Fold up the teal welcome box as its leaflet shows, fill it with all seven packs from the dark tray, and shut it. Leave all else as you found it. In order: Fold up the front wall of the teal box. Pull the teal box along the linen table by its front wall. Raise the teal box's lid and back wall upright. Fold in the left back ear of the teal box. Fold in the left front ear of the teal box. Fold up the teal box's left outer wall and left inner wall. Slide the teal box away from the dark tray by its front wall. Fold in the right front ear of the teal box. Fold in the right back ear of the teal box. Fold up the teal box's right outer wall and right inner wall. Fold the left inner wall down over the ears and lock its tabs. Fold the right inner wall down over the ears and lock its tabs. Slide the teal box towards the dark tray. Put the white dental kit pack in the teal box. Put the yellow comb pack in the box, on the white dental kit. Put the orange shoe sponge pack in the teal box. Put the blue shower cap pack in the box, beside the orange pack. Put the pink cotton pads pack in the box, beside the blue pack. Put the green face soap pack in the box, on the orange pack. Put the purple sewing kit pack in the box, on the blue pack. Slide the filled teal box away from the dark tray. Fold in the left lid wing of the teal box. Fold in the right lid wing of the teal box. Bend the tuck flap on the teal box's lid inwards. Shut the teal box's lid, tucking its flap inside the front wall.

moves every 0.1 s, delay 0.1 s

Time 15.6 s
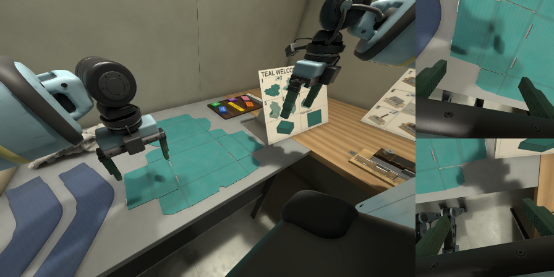C539 R567551344501600500582499557110e627520301 L460576313500600500582500557110e415532251 E466539

hold
B500501495
B501502482
B502504466
B503506451
B503507440
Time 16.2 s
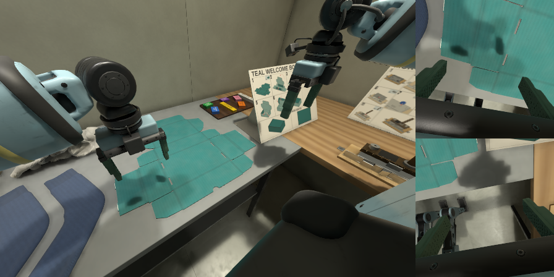C539 R567551344501600500582499557110e627520301 L460576313500600500582500557110e415532251 E466539

B504508433
B504508433
B503507439
B503506449
B502504462
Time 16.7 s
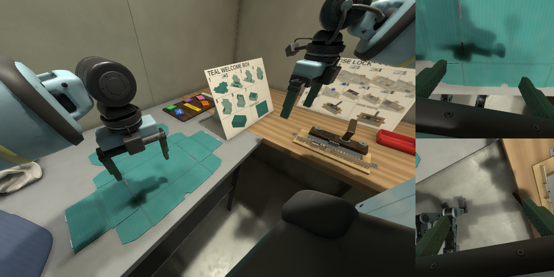C539 R567551344500600500582500557110e627520301 L460576313500600500582500557110e415532251 E466539

B501502478
hold
hold
hold
hold
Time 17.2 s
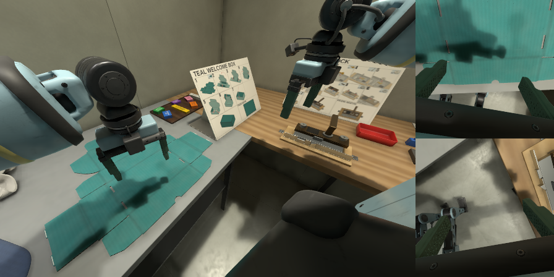C539 R567551344501600500582499557110e627520301 L460576313500600500582500557110e415532251 E466539

hold
E501500
E516503
E544509
E579517
E606523
E619526
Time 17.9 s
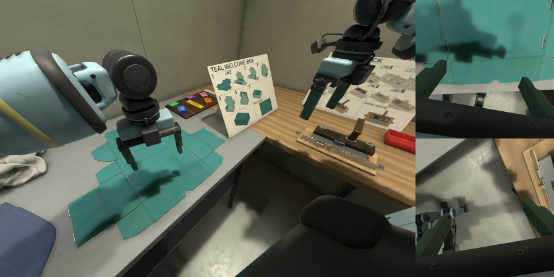C542 R589550328501600500592499539110e638519274 L477575320500600500592500539110e421531269 E477541

E613524
E589519
E554511
hold
hold
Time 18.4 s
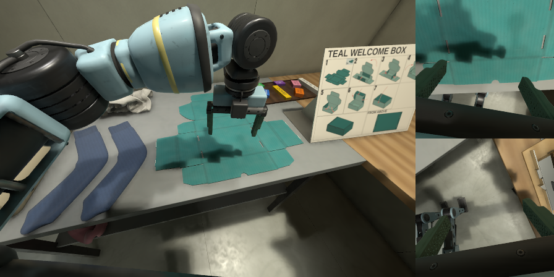C548 R625548276501600500600499490110e642517205 L522573322500600500600500490110e449529304 E506548

hold
hold
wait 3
R499501500500500501500
R496502501501501503500
R491503503502503506500e501503498
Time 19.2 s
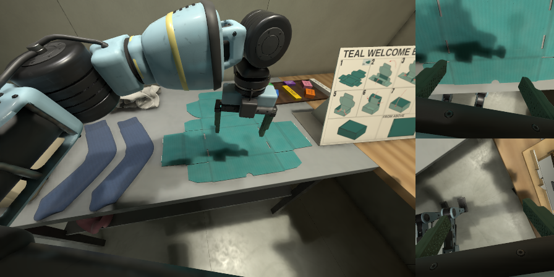C548 R625549274500600500599500488110e642518203 L524573322500600500599500489110e450529305 E507548

R487503505503504508500e501503497
R483504506504505511500e501504496
R478504507505506515500e502508495
R473502508505508518500e503511495
R469500510504510521500e503511496
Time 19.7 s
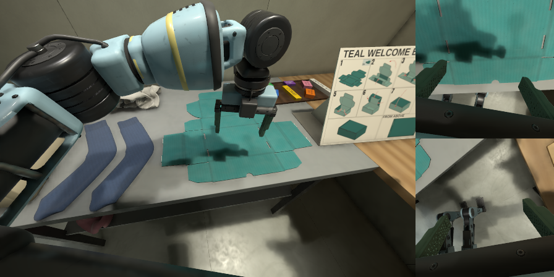C548 R616551277479598508595522480110e643521201 L524573322500600500599500489110e450529305 E507548

R465497511504511524500e503512496
R462492512503513527500e503514496
R460486514502514531500e503515497
R460480515499515534500e503516499
R462473516496516537500e503517501
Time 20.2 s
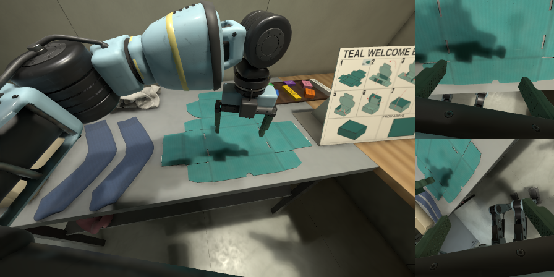C548 R596547284439576523566565462110e644528199 L524573322500600500599500489110e450529305 E507548

R464467517494516539500e503518502
R468462519490516541500e503517504
R474459520486516543500e503518506
R482457522482515544500e503518506
R488458524479513545500e503515509
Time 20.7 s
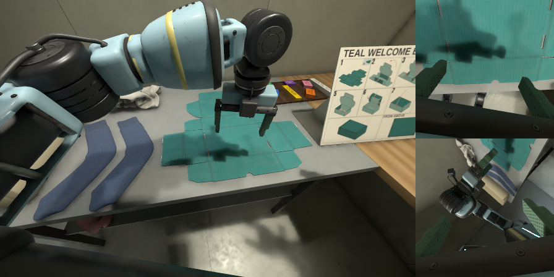C548 R580530293412529537501580440110e646535200 L524573322500600500599500489110e450529305 E507548

R494462527475512546500e502514511
R500468531471510545500e501514513
R504477533468508544500
R505487535466507542500
R504498535463505540500
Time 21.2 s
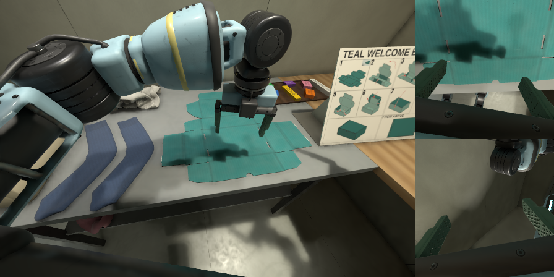C548 R578511310422476558439507421110e646546209 L524574322500600500599500489110e450529305 E507548

R502508535462504539500e500505518
R498519533461504535500e500494516
R494530531458503533500e499492517
R490539527456503531500e498494519
R486544520457503526500e498495518
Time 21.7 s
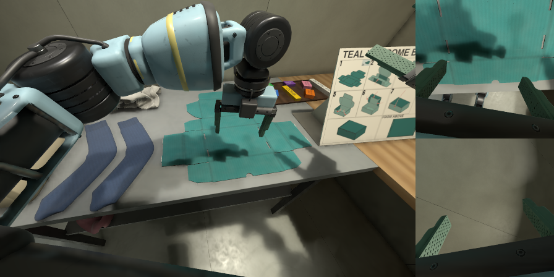C548 R577520327444482581459422454110e646545218 L524573322500600500599500489110e450529305 E507548

R484547512459503522500e499494515
R484547504462504518500e498493514
R483547498464505514500e498493514
R484545493466505511500e497492514
R486542488468505508500e498491512
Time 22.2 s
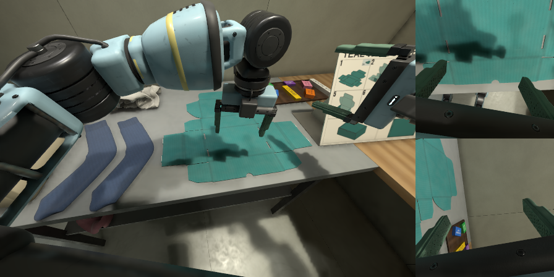C548 R569542331450520585490402517110e645543225 L524573322500600500599500489110e450529305 E507548

R488539484471504506500e497490511
R491534483474504504500e498492509
R493529483477504503500e498493508
R494525484481504501500
R496519486485504500500
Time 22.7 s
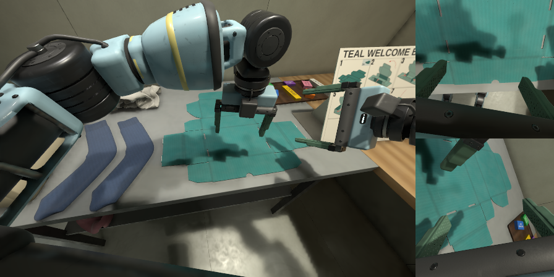C548 R563564322453557568505426567110e643539231 L524574322500600500599500489110e450529305 E507548

R498515488488503500500
R499510491492502500500
R499505495495501500500
R499502498
hold
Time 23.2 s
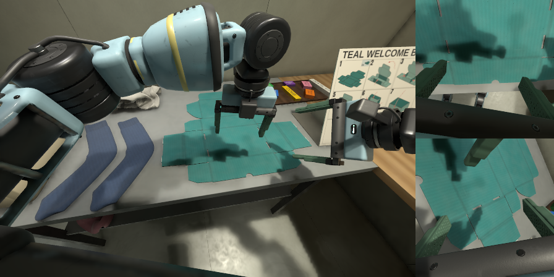C548 R562570317456568559509438578110e643538232 L524574322500600500599500489110e450529305 E507548

R501500500
hold
R500500500499500499500 L500500501499499499500
R496504495495499496500 L501503508496496495500
R492507489490499492500 L502507515493493491500
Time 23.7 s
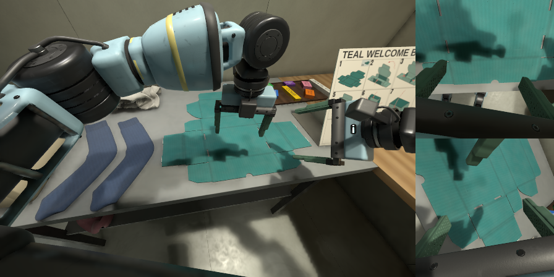C548 R562571316457571557507440580110e642538234 L524574324504600498600496491110e449531306 E507548

R490509486487498490500e490480520 L502509519491492489500
R490509486486498489460e488478523 L502508520490491488460
R490509486486498489460e486482525 L502509520490491487460
R489510485485498489460 L503509520490491487460
R490509485486498489460 L503509521490490487460
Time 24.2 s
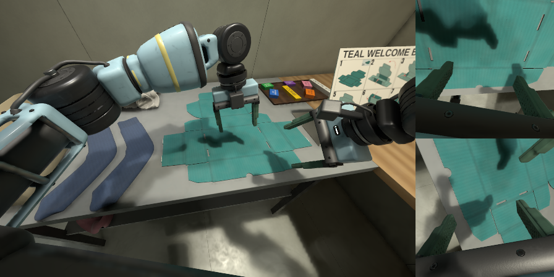C548 R557575309470588537495460591085e637530243 L525578333525596484597476508085e445538307 E507548

R490509485486498489460 L504509520491490487460
R490510485486498489460 L505513519491490487460
R490510485486498489460 L508519517491491488460
R489512486486498489466 L513529509494495492466
R489515487486499490500 L516534500498498497500
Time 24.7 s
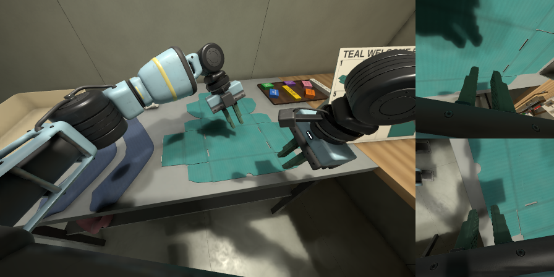C548 R551581300490599509486490598005e625523260 L529588343550583474586458530005e445552307 E507548

R488523489488499491500e475499526 L511531498
R488529493491499493500e478504523 L504524500500499500500
R490527497495499496500e484508517 L501519500
R494520500e493509509 L500515499
R498511502e497506504 L500514499
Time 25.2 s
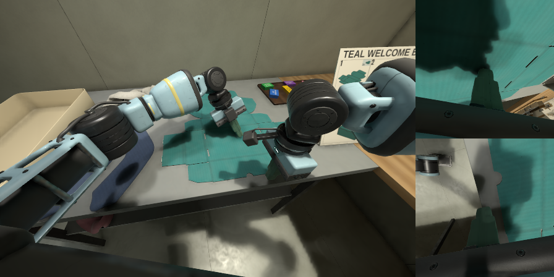C548 R546592297501600495484505599000e616524270 L532598343551582474585457531000e448557306 E507548

Re499502501
hold
hold
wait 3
R501501503
hold
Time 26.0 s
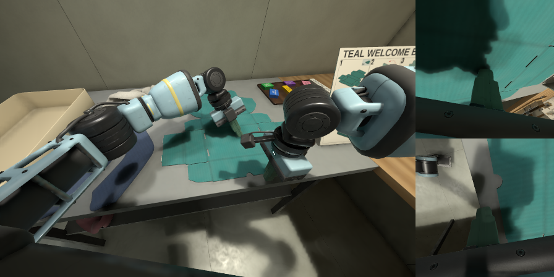C548 R545594298501600495484505599000e615525272 L532598343552582475584456531000e447557306 E507548

hold
hold
E508500
E531499
E560498
E581497
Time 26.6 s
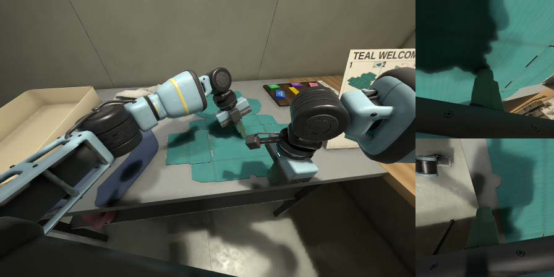C547 R552594293500600495494505600000e618526259 L544598339549582470587456522000e455557312 E513548

E580497
E557498
hold
hold
hold
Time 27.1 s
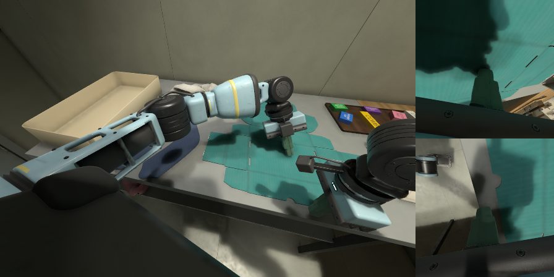C547 R567594276499600495523505597000e621526225 L572598323538582457590456496000e479558322 E529547

hold
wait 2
R501507504
R501514507
R501516506
R501514505
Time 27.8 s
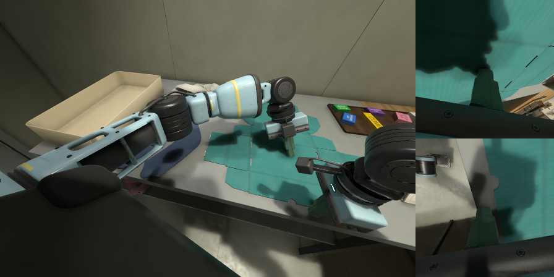C547 R567598277499600495523505597000e621528226 L573598323538582457590456496000e480558322 E530547

R502509507
R503505508
R504505510
R504505511
R503504510
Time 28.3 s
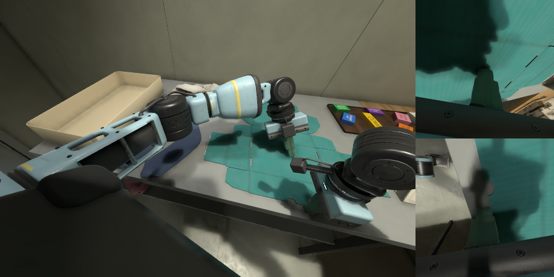C547 R568600279499600494523506597000e620530229 L573598323538582457590456496000e480558322 E530547

R503503509
R503501509
R503498509
R503493510e499492499
R503487510
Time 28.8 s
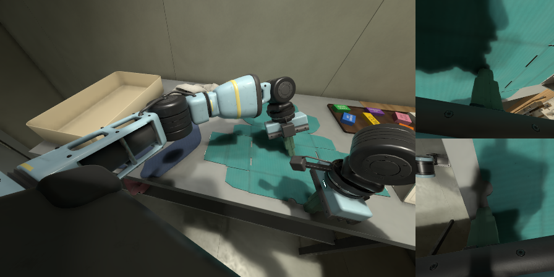C547 R568600280499600493523507597000e620530229 L573598323538582458590456496000e480558322 E530547

R503483511
R503483513
R503484514
R503487514
R502497507
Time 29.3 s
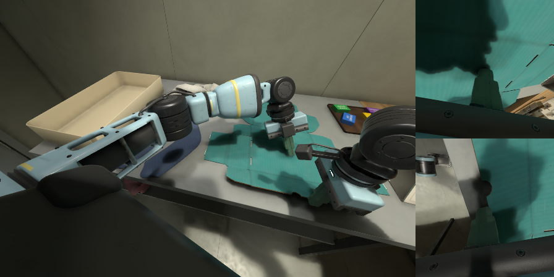C547 R569592282499600493523507597000e619526229 L573598324538582458590456496000e480558322 E530547

R500508498
R498515493
R498516491500500501500
R498516493495500502500
R500514496492500502500
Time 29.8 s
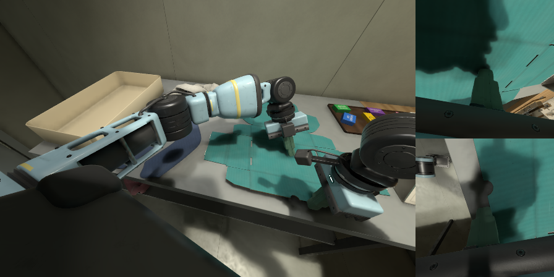C547 R568596279498600493523507597000e620528228 L573598323538582458590456496000e480558322 E530547

R501506502e495501508
R502497507
R503489509
R503485510
R504481515
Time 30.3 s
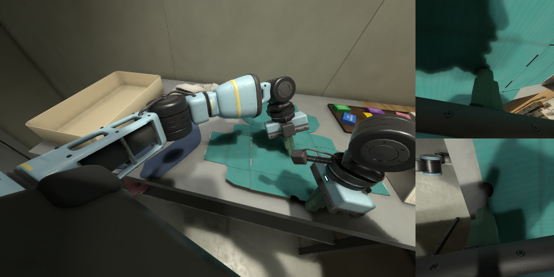C547 R568597280497599487523514596000e619528230 L573598323538582458590456496000e480557322 E530547

R505480519500501501500
R507484525502501504500
R508489530504502508500e499501502
R509497533504503511500e500508503
R510505535504503513500e501515504 Le502502499
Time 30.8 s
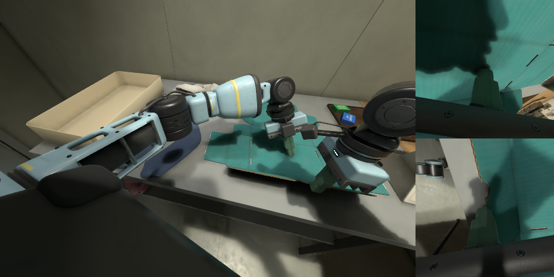C547 R571586291488599488523514596000e617527233 L573598324538582458590456496000e480558322 E530547

R509511531504503515500e502519504
R508509528505503514500
R507511522503502509500
R506513518
R504510511
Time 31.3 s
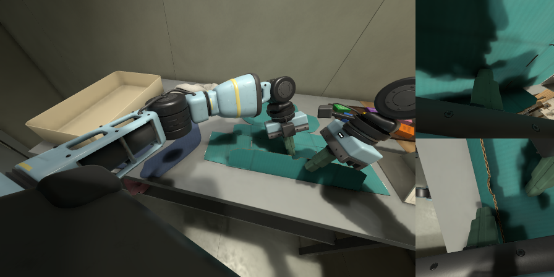C547 R574589304466594494523514596000e616535235 L573598323538582458590456496000e480557322 E530547

hold
hold
hold
hold
hold
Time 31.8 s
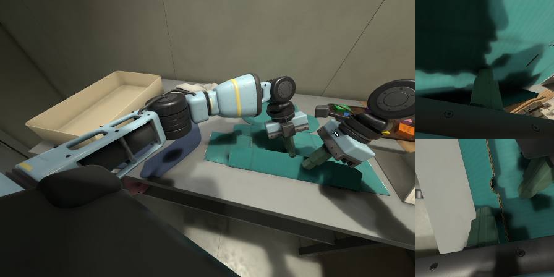C547 R574591306467594494523514596000e616535236 L573598323538582458590456496000e480557322 E530547

R501499497
R499494490
R497493482
R496494478
R496499476
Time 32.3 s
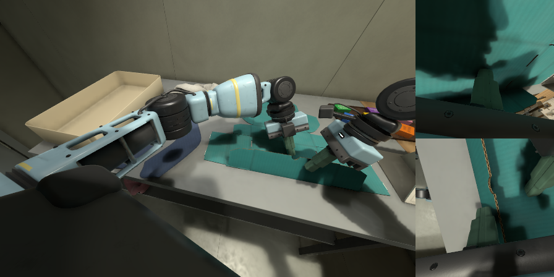C547 R573588301467594495524514596000e618534232 L573598323538582457590456496000e480557322 E530547

R496501477500500499500e509494483
R497499482503499493500
R498495489505499486500
R498491493505499483500
R499487496504499483540
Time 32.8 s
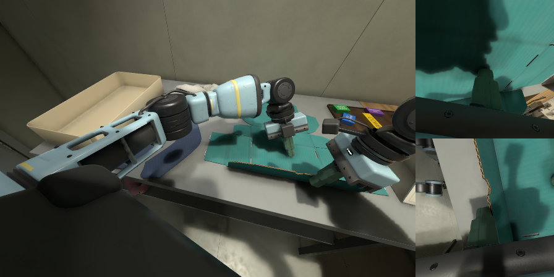C547 R571587291477597498524507597000e622530226 L573599323538582457590456496000e480557322 E530547

R501484503501499486540
R503484511498500489540
R504500513498500494537
R503519510
R503525506e499508505
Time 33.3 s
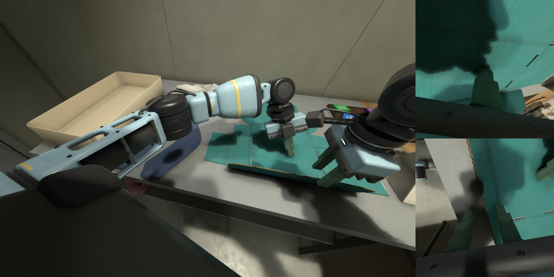C547 R572582294500600500524500597049e616523232 L573599323538582457590456496000e480557322 E530547

R502521504500500500465e500507503
R502513507e499506504
R503508510500500500460
R503505510500500500467
R502503508 L500511497
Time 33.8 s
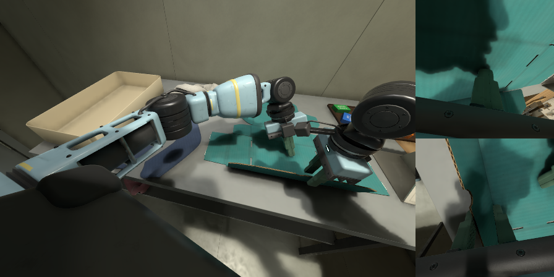C547 R572590297500600500524500597012e615525235 L573598323538582457590456496000e480557322 E530547

R501502504 L499502497
R500502498499501501500 L497490499500501502500
R497502489499503501500 L491472504502502502500
R492502478499506500500 L484459511505503502500
R488502469499507500500 L481462516508505503500
